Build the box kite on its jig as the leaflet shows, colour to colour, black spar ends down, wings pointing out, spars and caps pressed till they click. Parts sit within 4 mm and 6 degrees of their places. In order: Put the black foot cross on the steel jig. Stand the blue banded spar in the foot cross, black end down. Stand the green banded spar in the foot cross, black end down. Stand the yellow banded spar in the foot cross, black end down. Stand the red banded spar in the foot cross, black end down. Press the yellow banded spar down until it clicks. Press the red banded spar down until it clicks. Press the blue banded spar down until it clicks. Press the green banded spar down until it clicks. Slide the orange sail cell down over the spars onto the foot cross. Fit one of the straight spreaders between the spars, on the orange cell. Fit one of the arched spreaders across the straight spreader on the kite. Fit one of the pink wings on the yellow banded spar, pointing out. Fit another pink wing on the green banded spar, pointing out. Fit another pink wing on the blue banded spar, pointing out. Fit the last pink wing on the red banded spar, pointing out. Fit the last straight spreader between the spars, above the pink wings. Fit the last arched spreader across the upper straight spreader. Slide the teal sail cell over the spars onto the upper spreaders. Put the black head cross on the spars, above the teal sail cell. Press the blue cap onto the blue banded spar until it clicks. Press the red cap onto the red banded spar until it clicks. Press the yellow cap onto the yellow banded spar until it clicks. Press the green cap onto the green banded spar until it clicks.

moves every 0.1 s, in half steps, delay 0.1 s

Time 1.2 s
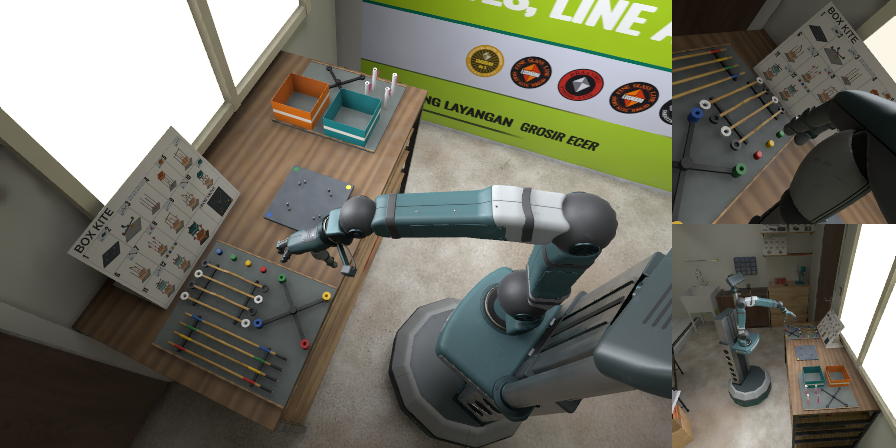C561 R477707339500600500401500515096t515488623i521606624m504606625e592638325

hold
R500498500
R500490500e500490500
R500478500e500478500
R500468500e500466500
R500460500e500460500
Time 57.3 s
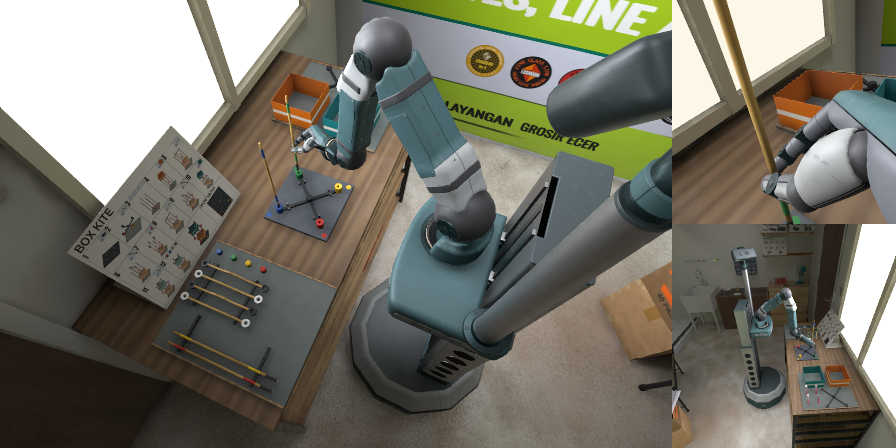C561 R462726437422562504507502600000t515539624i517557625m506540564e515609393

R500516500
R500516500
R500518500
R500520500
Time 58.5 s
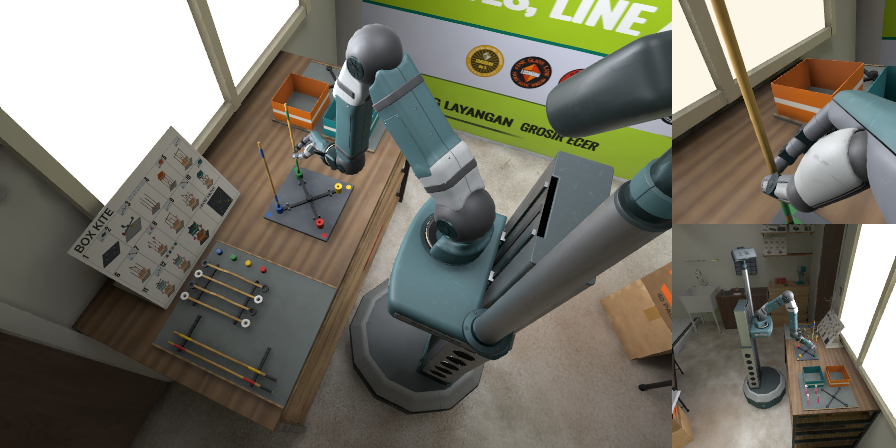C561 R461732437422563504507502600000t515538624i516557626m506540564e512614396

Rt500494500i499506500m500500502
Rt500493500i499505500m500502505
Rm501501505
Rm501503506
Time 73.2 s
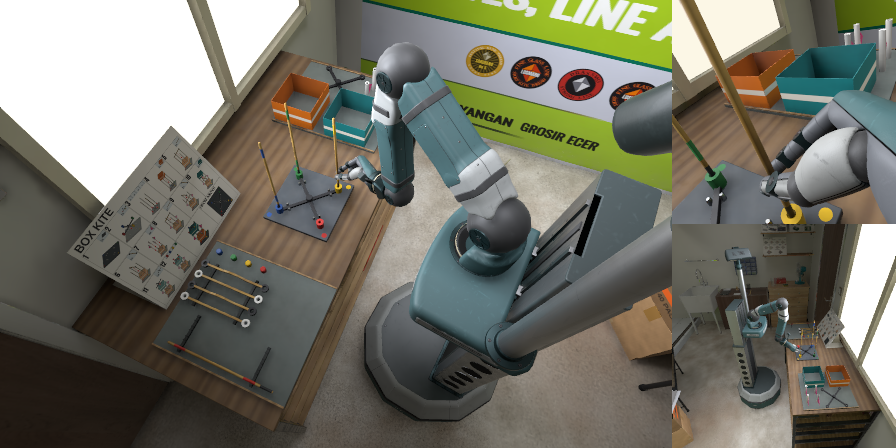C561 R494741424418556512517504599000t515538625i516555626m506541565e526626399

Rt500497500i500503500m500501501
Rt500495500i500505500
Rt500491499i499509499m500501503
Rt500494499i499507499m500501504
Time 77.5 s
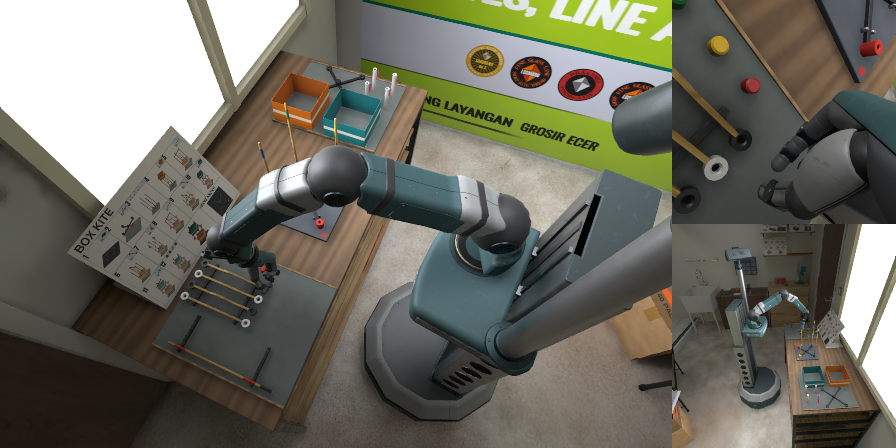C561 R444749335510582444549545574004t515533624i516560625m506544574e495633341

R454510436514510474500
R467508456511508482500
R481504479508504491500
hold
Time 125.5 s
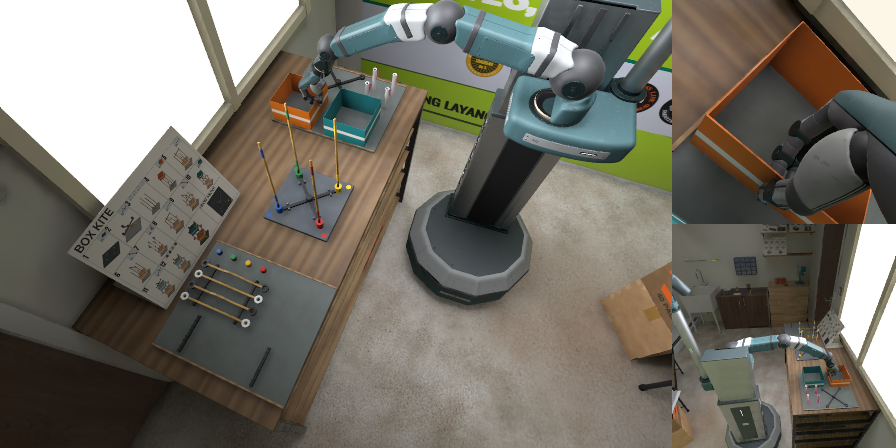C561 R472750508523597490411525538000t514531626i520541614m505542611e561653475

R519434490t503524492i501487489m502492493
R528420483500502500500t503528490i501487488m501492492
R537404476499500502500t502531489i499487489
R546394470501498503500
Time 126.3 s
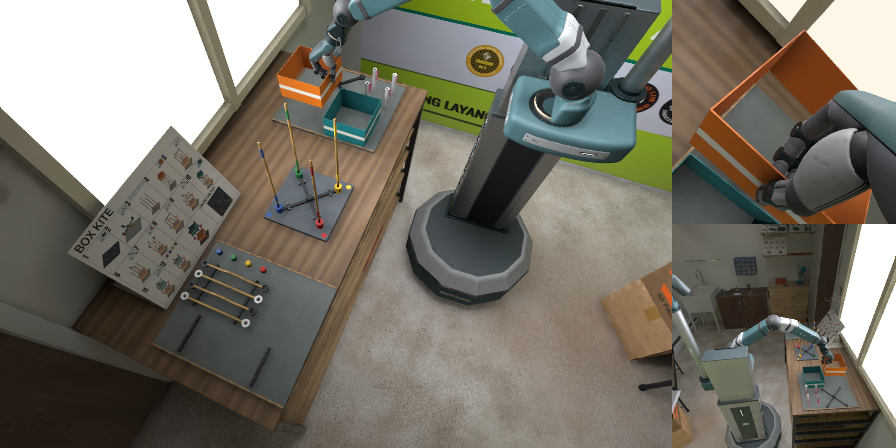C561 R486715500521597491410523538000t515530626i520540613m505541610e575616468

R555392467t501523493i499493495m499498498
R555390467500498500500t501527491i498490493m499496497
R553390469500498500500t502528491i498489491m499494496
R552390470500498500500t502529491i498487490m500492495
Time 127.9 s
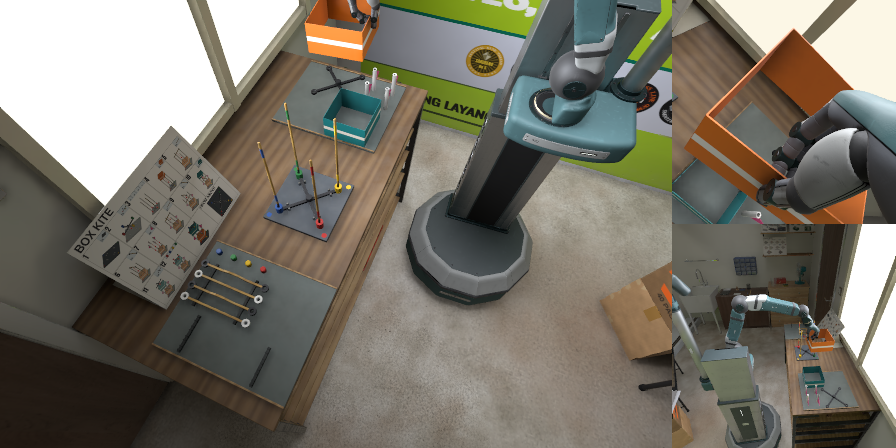C561 R513660484518598493408519534000t514530626i520540614m505542611e613587451

R499500497 B527500498
B537500496
B546500495
B554500494
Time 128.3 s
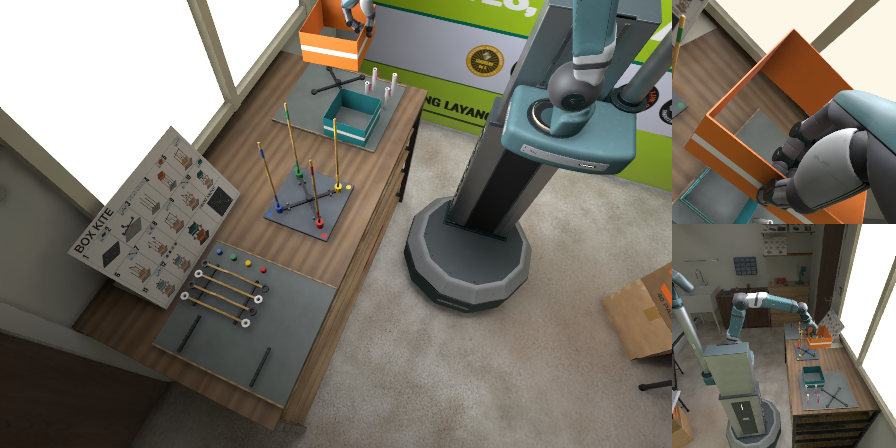C561 R509660473518598493408519534000t514530626i520540614m505542611e610587442

B561500494
B566499493
B569499493
B570500494
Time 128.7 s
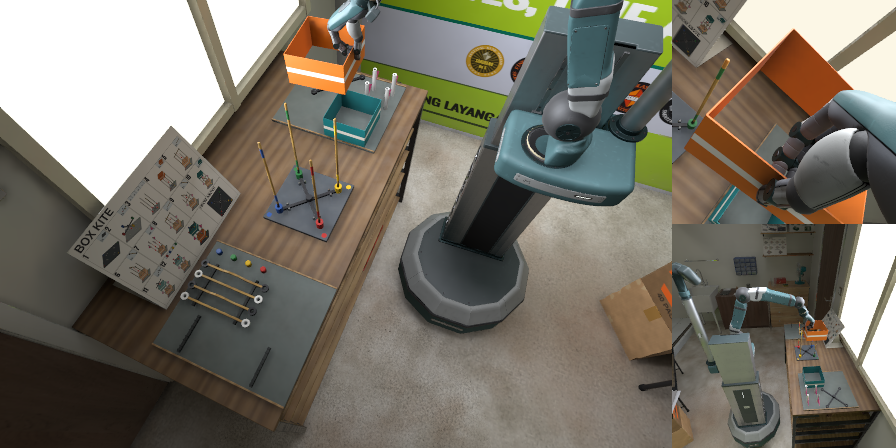C561 R501660452518598493409519536000t514530626i520540614m505542611e601587419

B569500495
B566499493
B561499493
B555500496
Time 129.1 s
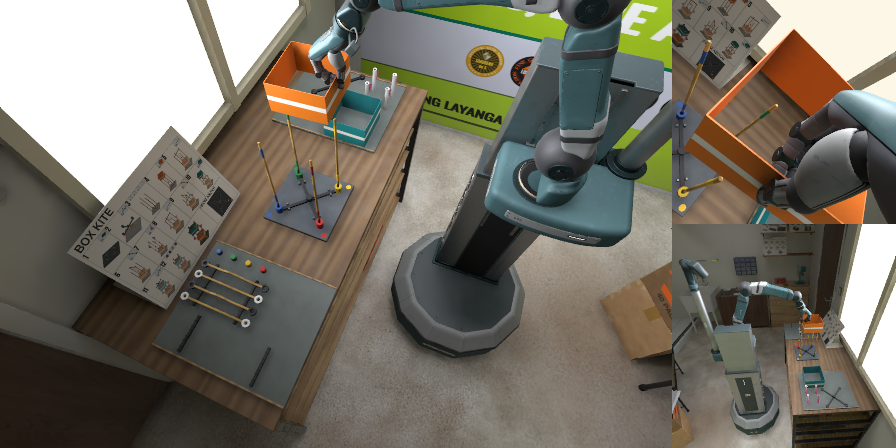C561 R491660428518598493410519538000t514530626i520540614m505542611e591587393

B547500498
B538500497
B528500497
B517500498
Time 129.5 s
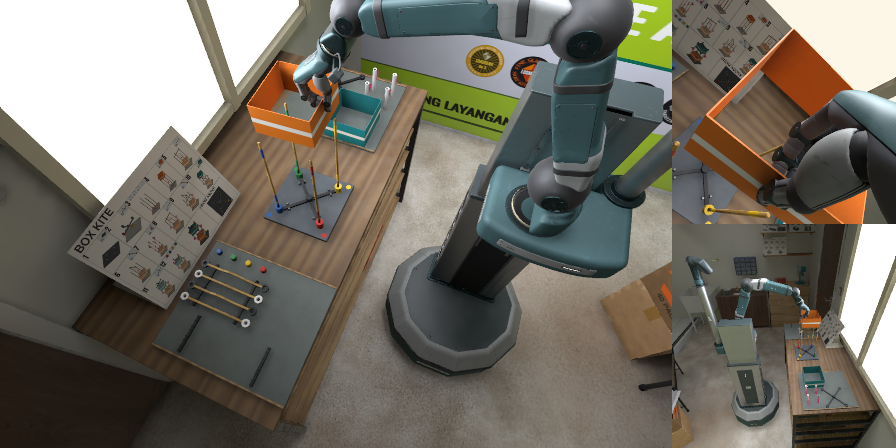C561 R485660411518598493410519539000t514530626i520540614m505542611e583587375

hold
hold
hold
hold
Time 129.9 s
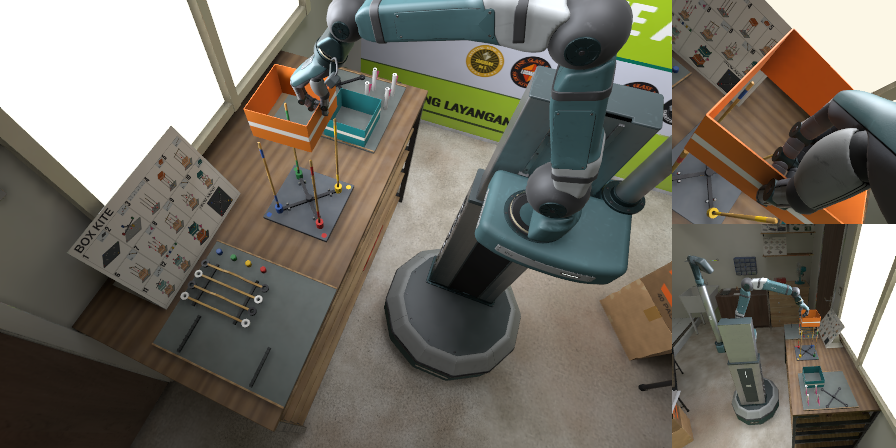C561 R484660410518598492410519539000t514530626i520540614m505542611e582587371

hold
hold
hold
hold
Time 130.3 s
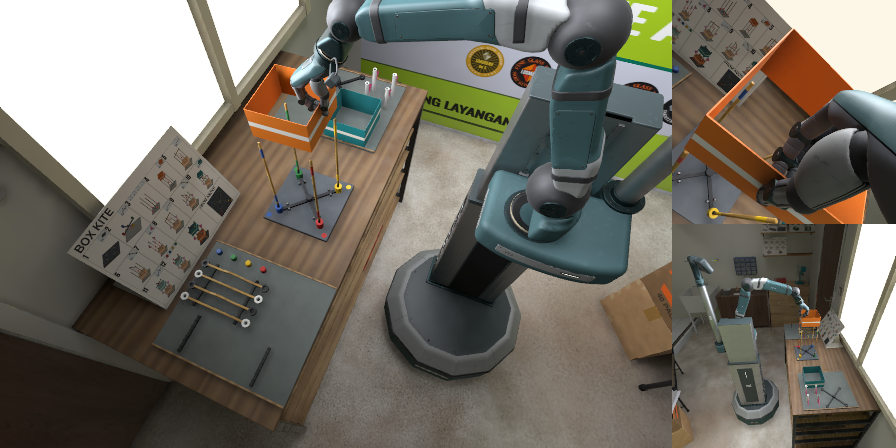C561 R484660409518598492410519539000t514530626i520540614m505542611e582587371

R501512498499502502500
R503524497501502504500
R506530495500502506500
R504528495500502506500
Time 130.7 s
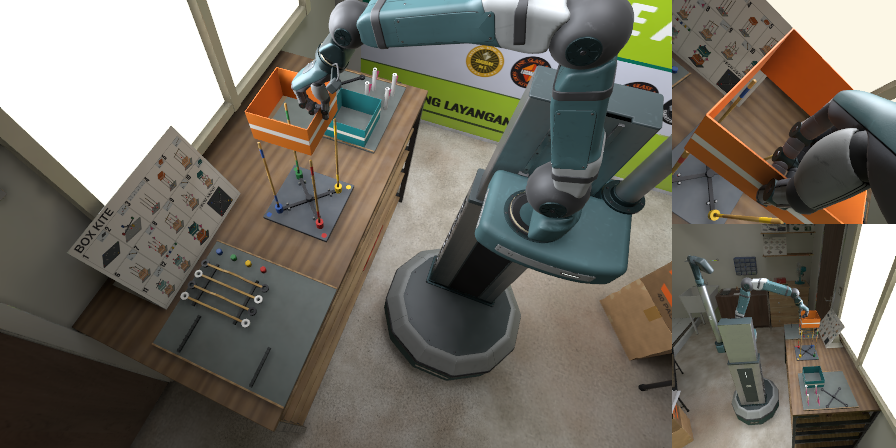C561 R484663409516598492410518540000t514530626i520540614m505542611e582586371

R501522496
R501516498
R500514500
R500516500
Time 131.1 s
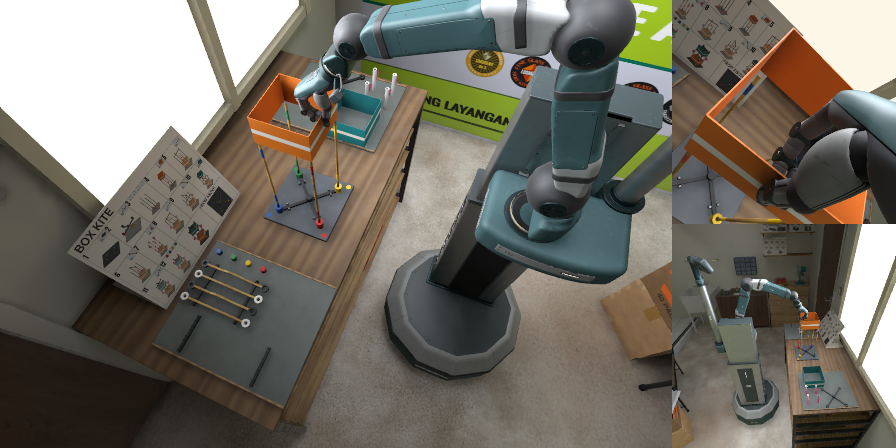C561 R484667408514599492410516541000t514530626i520540614m505542611e583586370

R500518500
R500520500
R500514500
hold
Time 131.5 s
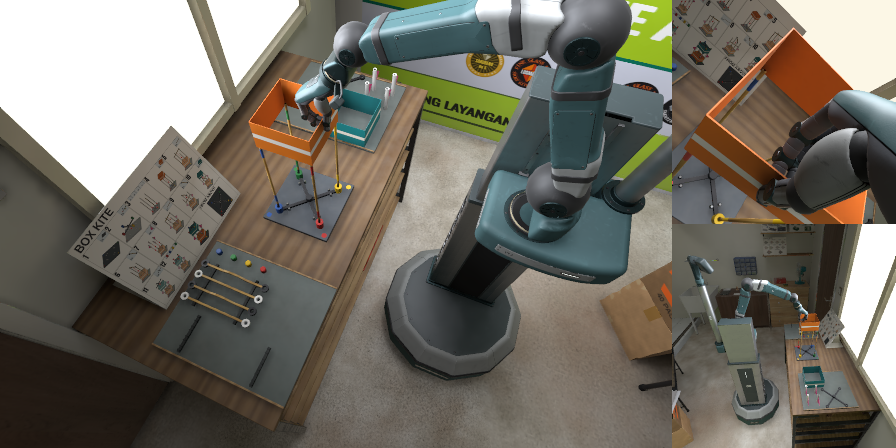C561 R484671408514599492410516541000t514530626i520540614m505542611e582587371

hold
hold
R502522501
R502544501
R500562500t502509497i500497497m500498498
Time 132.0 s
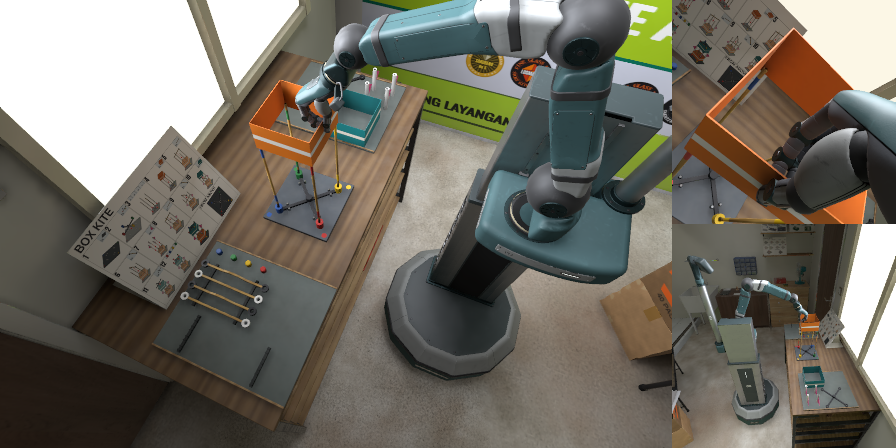C561 R484673408514599492410516541000t514530626i520540614m505542611e581587371

R500568500t503514495i500496495m501496496
R500572500t503519493i500494494m501495495
R500572500t504524491i500493493m502494494
R500572500t504528489i499491492m502492493
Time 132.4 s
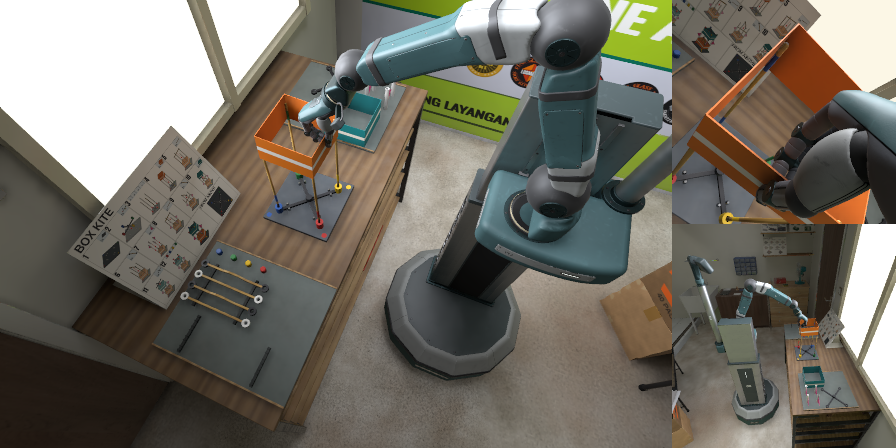C561 R484685408514599492410516541000t515530625i520540613m505542611e576589373

R500572500t504531488i498489492m501490492
R502572501
R502572501
R502572501t500509499i500497499m500498500
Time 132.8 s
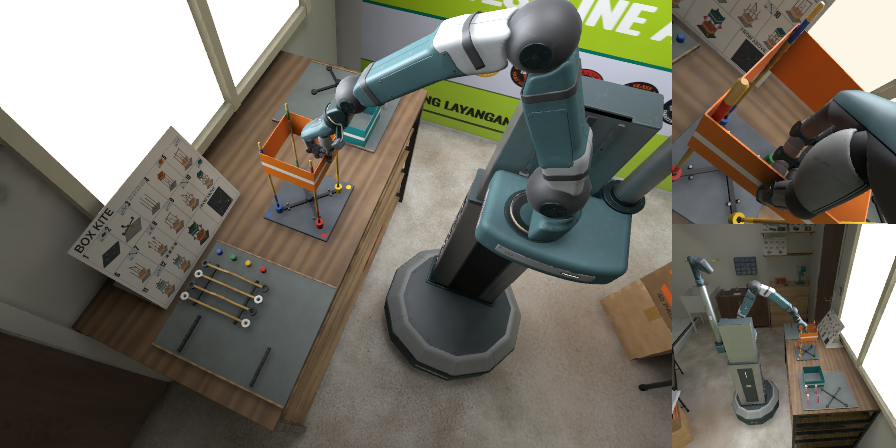C561 R484702408514599492410516541000t515530625i520540612m505541610e569593376

R502572501t501515497i500496498m500497499
R500570500t500519497i500494498m499496498
R500570500t500520496i500493496m499495497
R500572500t500523495i499491494m499494495
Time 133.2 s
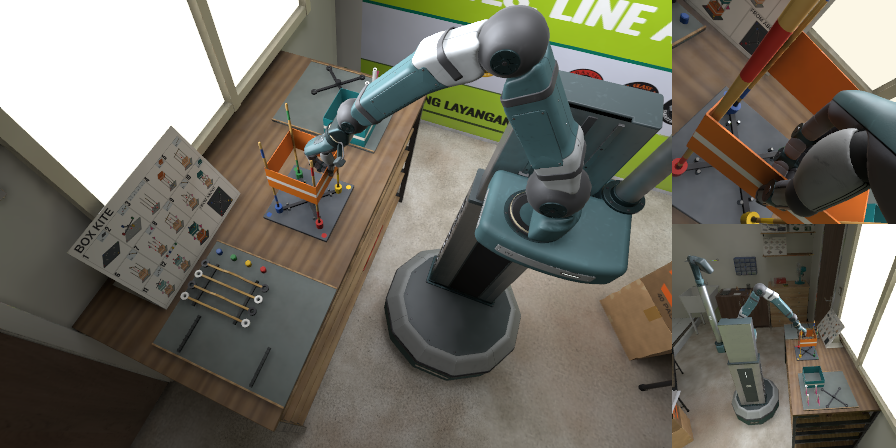C561 R484715408514599492410516541000t515530626i520540613m505542611e561598380

R502572501t502528492i499490491m500492493
R502568501
R502562501
R500548500
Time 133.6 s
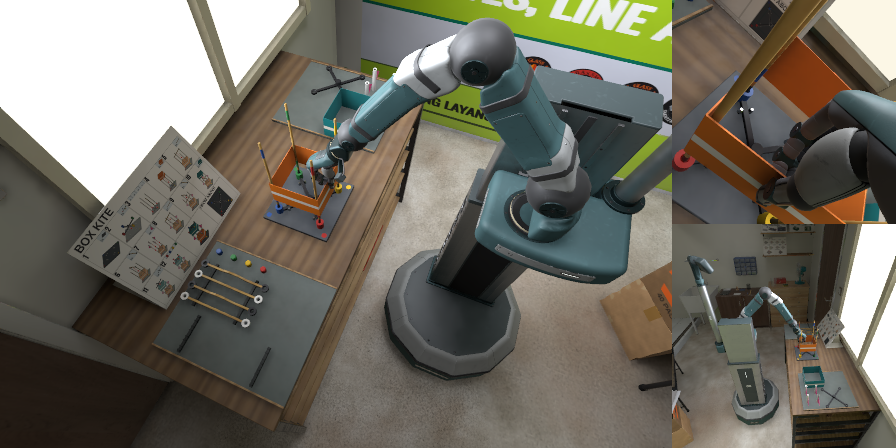C561 R484732408514599492410516541000t514530627i520540614m505542612e553605383

R500536500
R500528500
R502524501
R502514501
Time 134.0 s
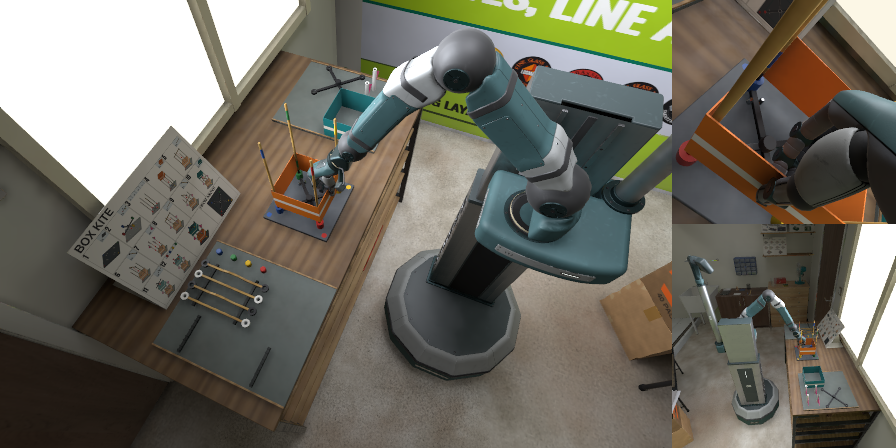C561 R484740408514599492410516541000t514530627i520540614m505542612e548610385

hold
R502500501500500500500t502510495i500496496m500496496
Rt502509495i500494494m501495494
Rt501496497i500501503m500502505
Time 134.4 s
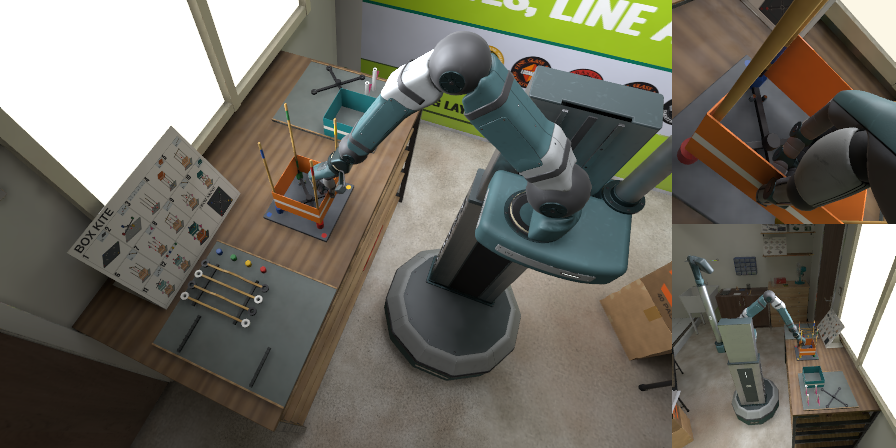C561 R484743408514599493410516541000t514530627i520540614m505542612e547611386

Rt501478499i500501503m500504506
Rt504469499m500507507
Rt504475499i502504504m500506506
Rt500483499i502506505m500503503
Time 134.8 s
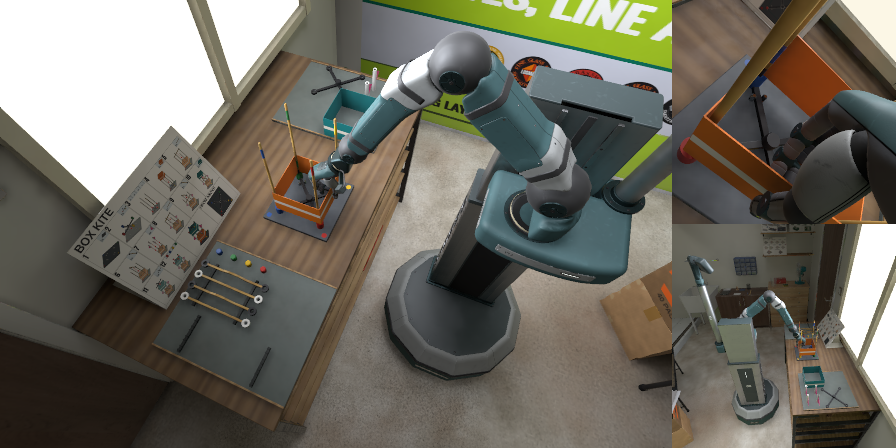C561 R484743408514599492410516541015t516513625i520541616m505545616e547611386

Rt496492499i502507505m500500501
Rt496501500i500504502
Rt499506500i499501501m500499500
Rt501508500m500500501
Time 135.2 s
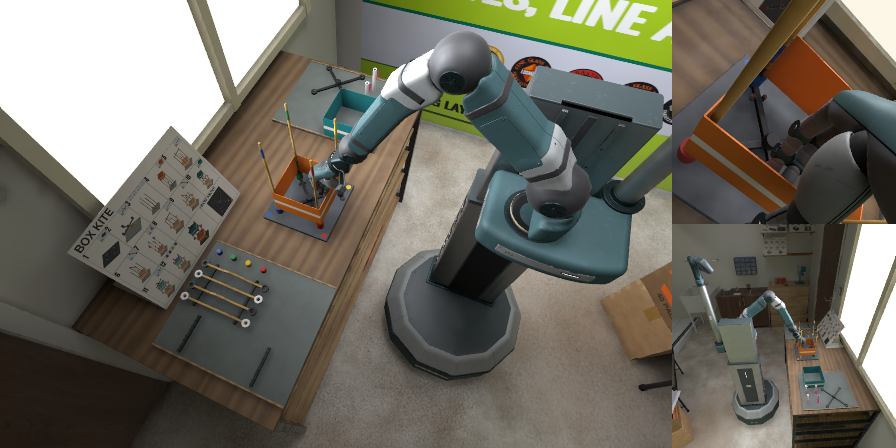C561 R484743409514599492410516541036t515497624i522547621m505548619e547611386

Rt500506500
hold
Rt500502500
hold
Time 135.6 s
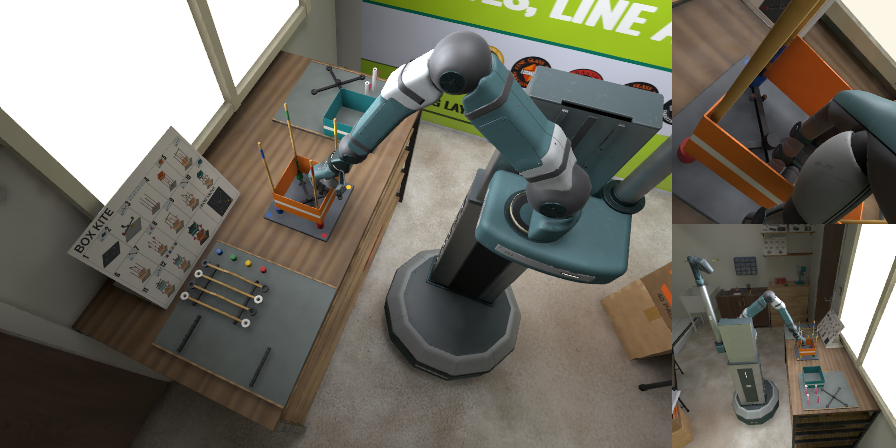C561 R484743409514599492410516541027t515506624i521548621m505548620e547611386

R500496500
R500478500
R500456500
R500442500
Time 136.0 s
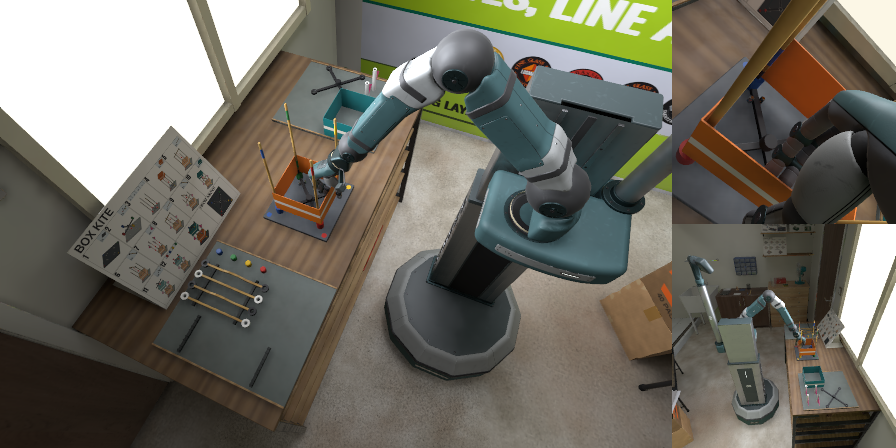C561 R484740409514599492410516541026t515507624i521548621m505548620e548610385

R503444497
R512462487499504504500
R527484475496508507500
R547504456494512511500
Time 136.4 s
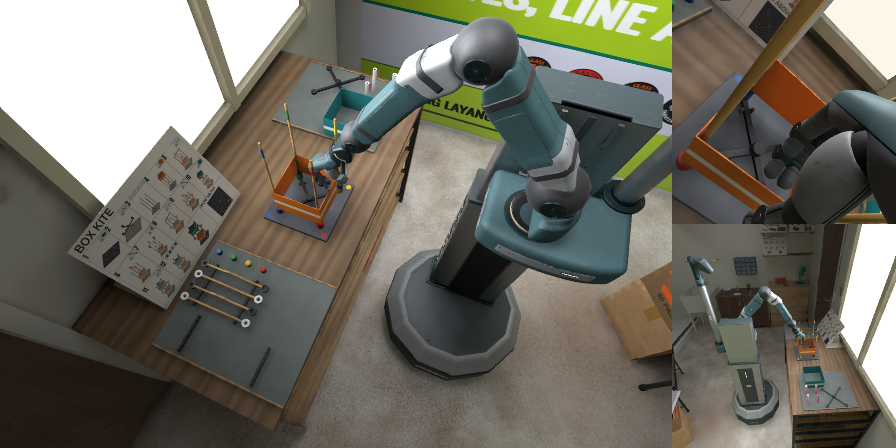C561 R486730407512599492411514543026t515507624i521548621m505548620e554603382

R565516441494514513500
R573524435491514514500
R570526436491514514500
R554522450492510512500
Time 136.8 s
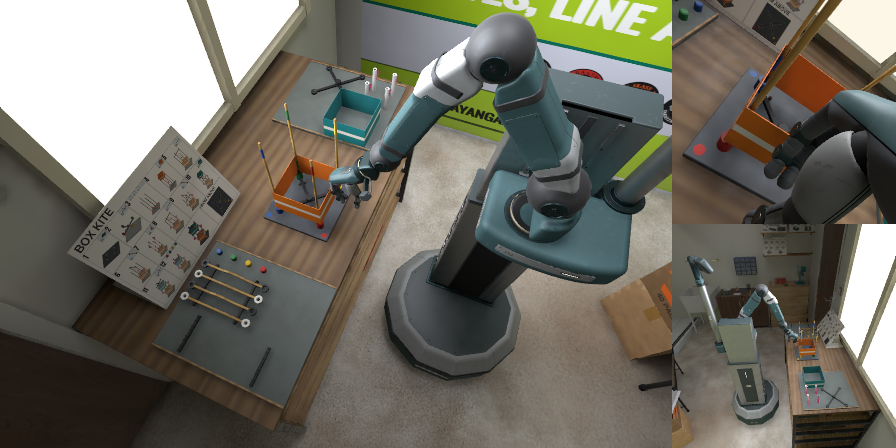C561 R499734395501599486414508551026t515507624i521548621m505548620e558599379

R537516463495506509500
R519510481
hold
hold
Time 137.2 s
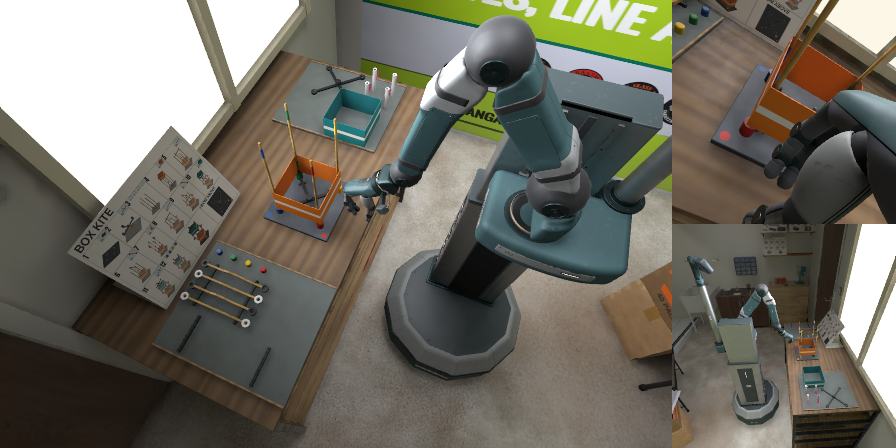C561 R506737389495598483416505554026t515507624i521548621m505548620e558599377

hold
hold
B501500500
B508500498
B522500496
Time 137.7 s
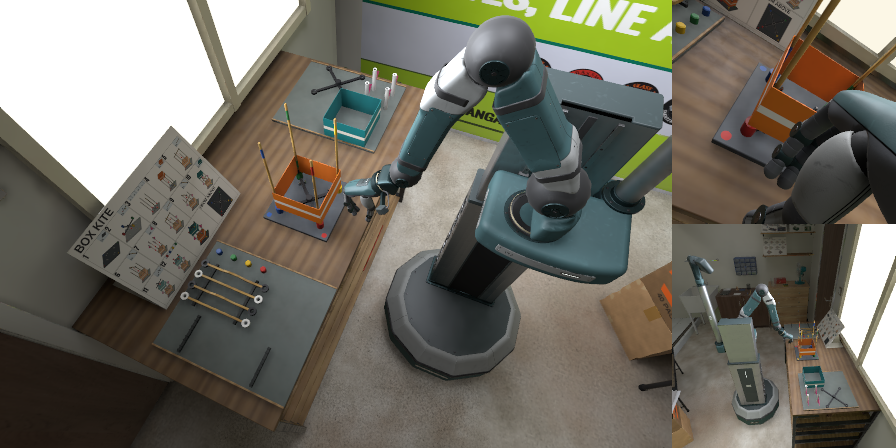C561 R506737388495598483416505554026t515507624i521548621m505548620e558599377

R499500496500502500500 B538500493
B550500491
B556499489
R499500502 B558499489
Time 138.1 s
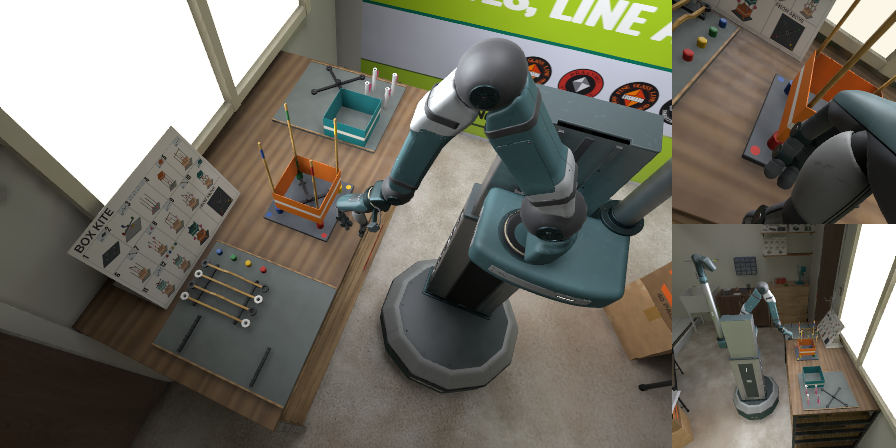C561 R499737374494598483417505556026t515507624i521548621m505548620e552599365

B556499491
B548500493
B536500494
B520500496
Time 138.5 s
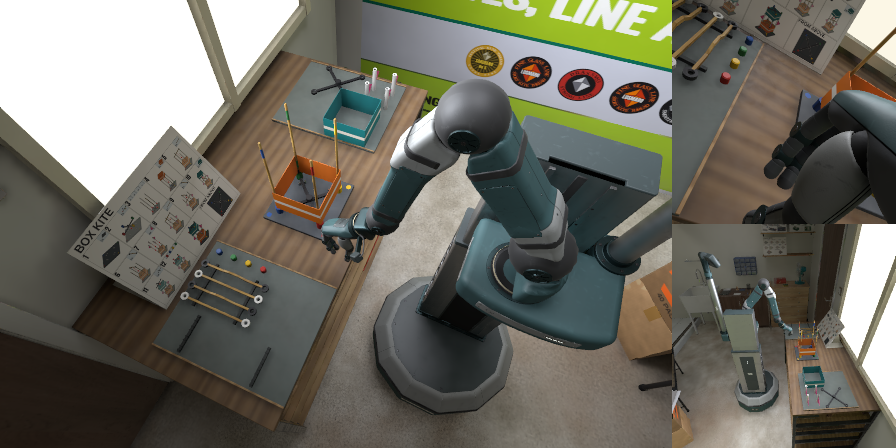C561 R490737357494598483419505558026t515507624i521548621m505548620e543599346

hold
hold
hold
hold
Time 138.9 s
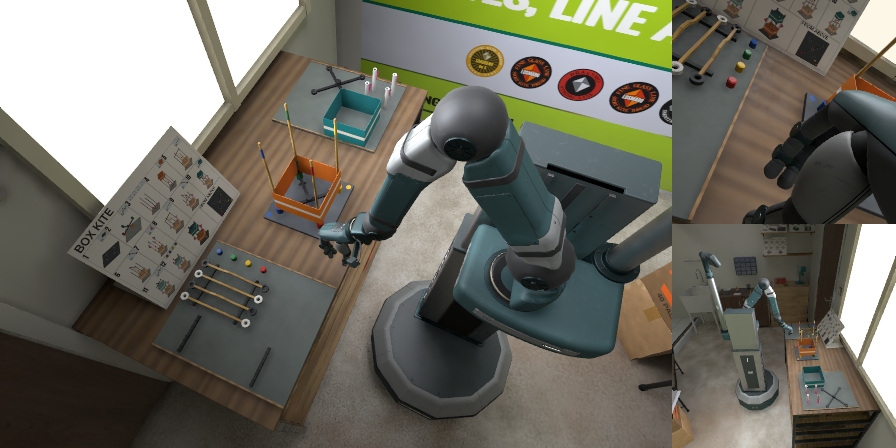C561 R490737356494598483419505559026t515507624i521548621m505548620e541599341

hold
hold
hold
hold
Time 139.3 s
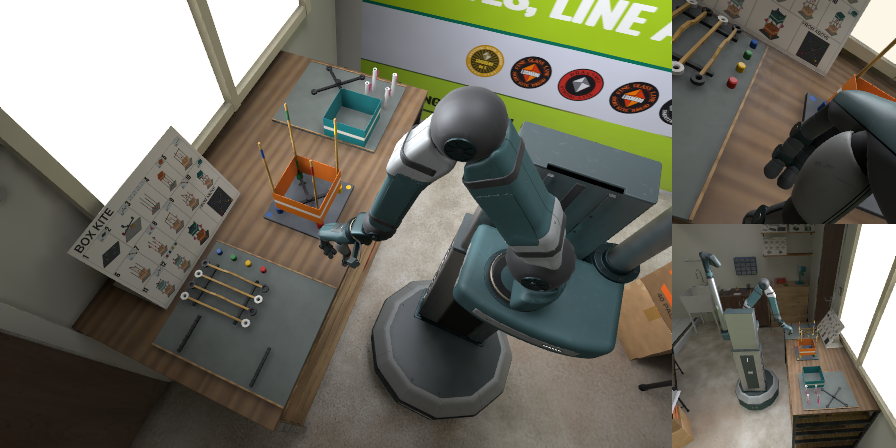C561 R490737356494598483419505559026t515507624i521548621m505548620e541599341

R478506490497502505500t500517500i498513503m500493487
R453512482493506511500i495522504m501493461
R425522470489508518500m501496459
R407526461486512523500t500506500
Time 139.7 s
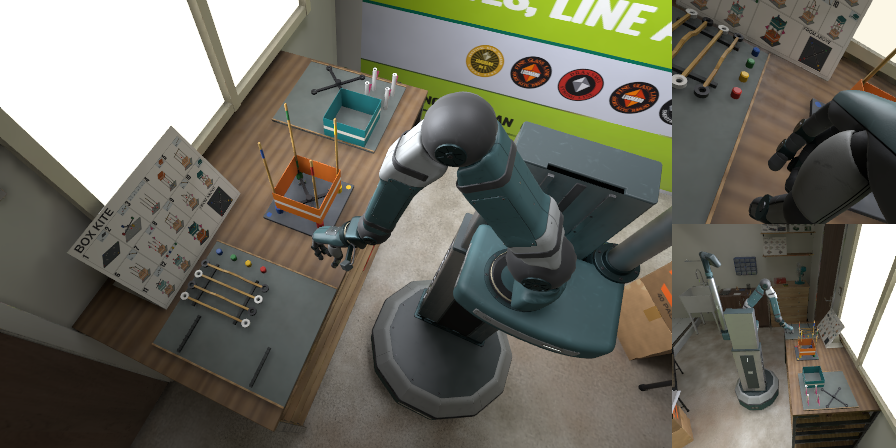C561 R485738354490598481420504560017t515518624i519558624m505540605e538601341

R398530455481514524500
R394530454479514526500i499501500
R390530453476514527500m500501499
R392532453475514526500
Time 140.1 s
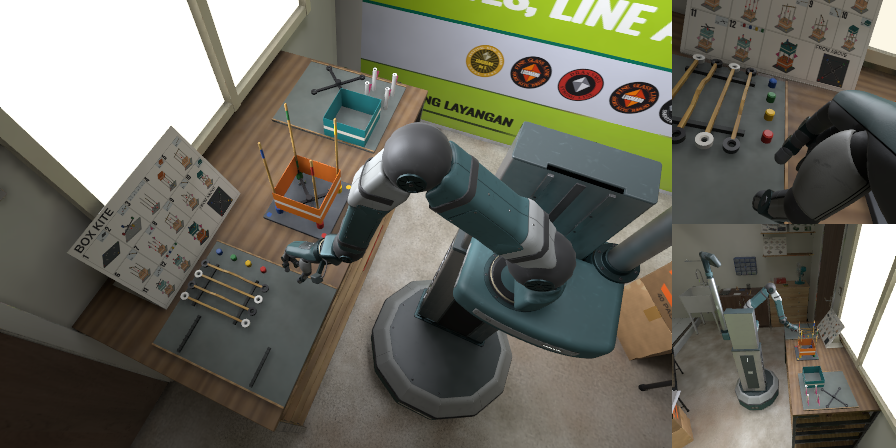C561 R464743345473592471425499567017t515523624i516569625m506542577e525612338

R403530458477512523500m500501499
R420526465480510520500m500500499
R444522477484508514500m500500499
R466520487490506508500m500500499
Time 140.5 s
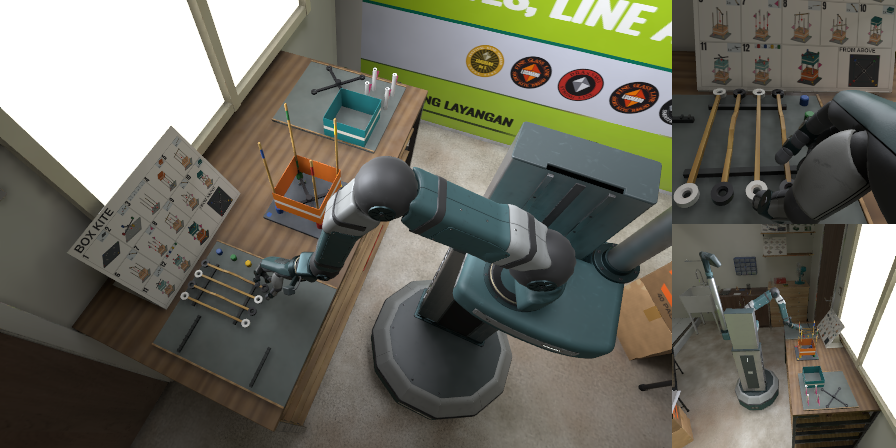C561 R441750335455579459432499574018t515524624i516569625m506543575e515626334

R485512494
R497504497499500502500
R500498500
hold
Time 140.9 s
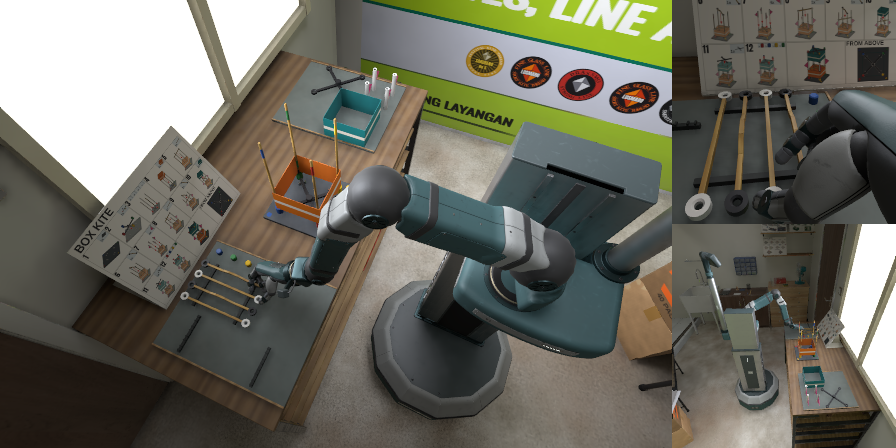C561 R438752334452577457434500575018t515524624i516569625m506543575e512630333

hold
hold
R500516500
R500532500
R499540502
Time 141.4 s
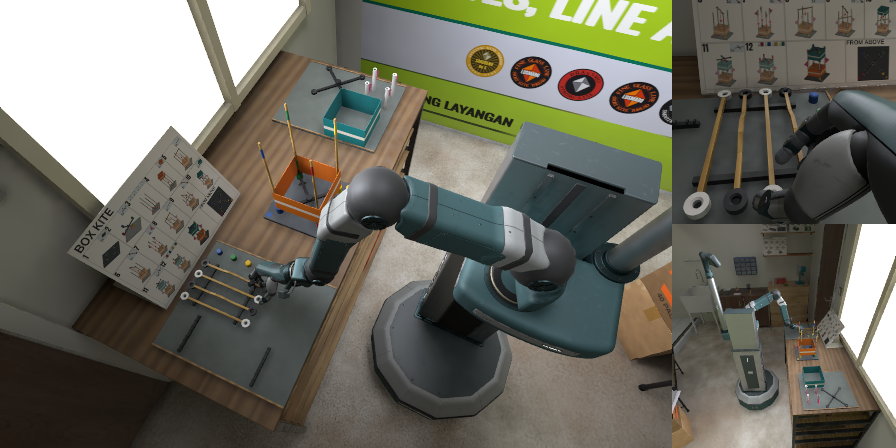C561 R438754334452577457433500575018t515524624i516569625m506543575e512631333

R499536502
R500528500
R500520500
R500512500
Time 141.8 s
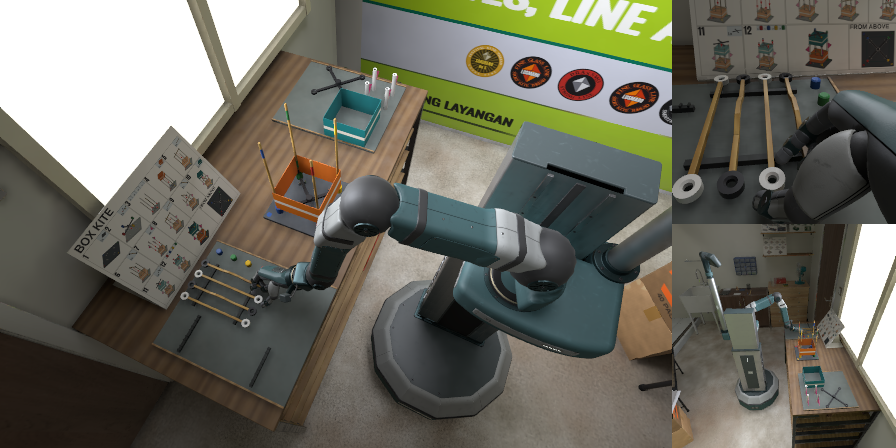C561 R438760334452577457433500575018t515524624i516569625m506543575e509638333

hold
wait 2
Rt500505500i500496500
hold
Rt500505500
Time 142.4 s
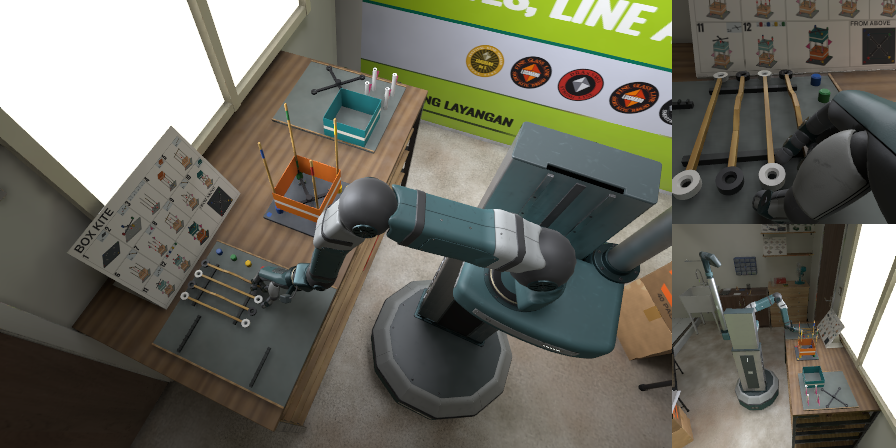C561 R438762334452577457434500575017t515524624i516569625m506543575e509639333

Rt500505500i500496500
Rt500504500i500496500
Rt500504500i500496500
Rt500501500i500499500
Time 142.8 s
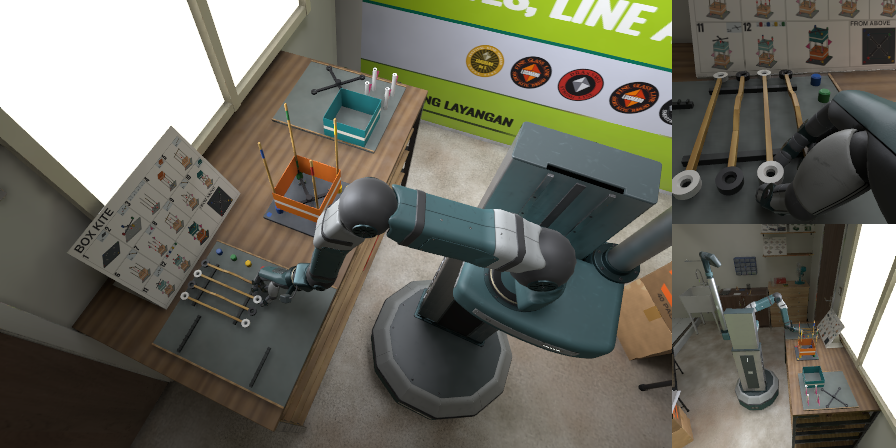C561 R438762334452577457434500575009t515530625i516565625m506543575e509639333

Rt501508498i501493498m500500498
Rt501515495i502486495m500500497
Rt502519493i503481493m500500497
Rm500500497
Rt501519494m500500497
Ri502481494m500500497
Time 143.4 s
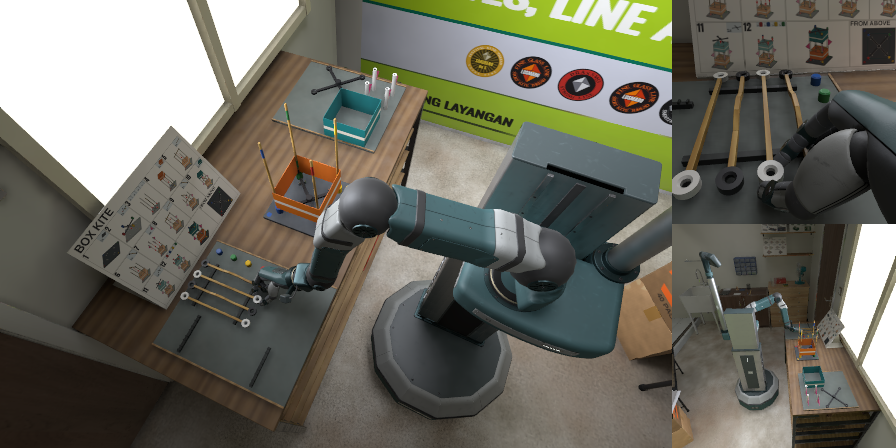C561 R438762334452577457434500575006t516532624i516563625m506543571e509639333

Rm500500497
hold
Ri503481493m499498497
Rm499497497
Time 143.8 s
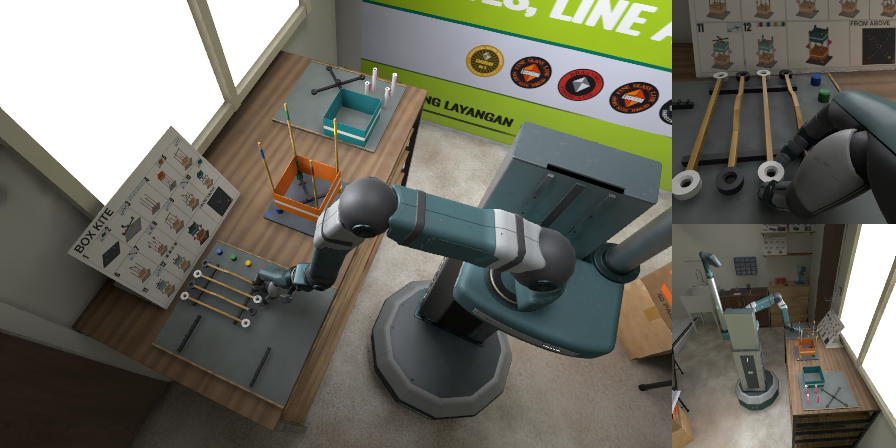C561 R438762334452577457434500575006t515532624i515563625m506543568e509639333

hold
Rm500498498
Ri503482493
Rm500500499
hold
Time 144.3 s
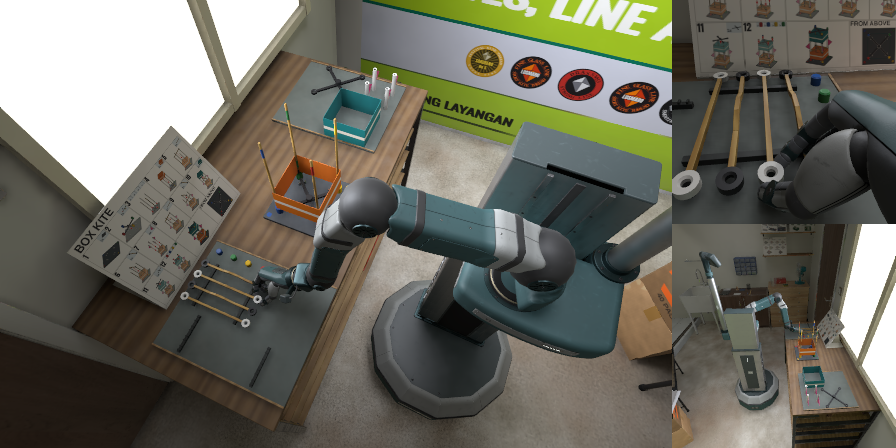C561 R438762334452577457434500575004t515532624i515562625m506540564e509639333

hold
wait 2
R500476500
R503450505
R509434521499504502500
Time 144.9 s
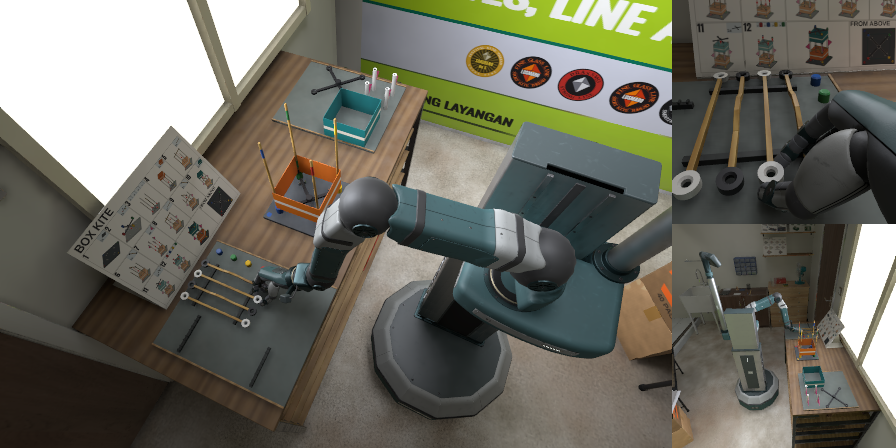C561 R438760334452577457434500575004t515532624i515562625m506540564e509638333

R517430539499510502500
R525420562498514501500
R530412574498516499500
R532414576500516500500
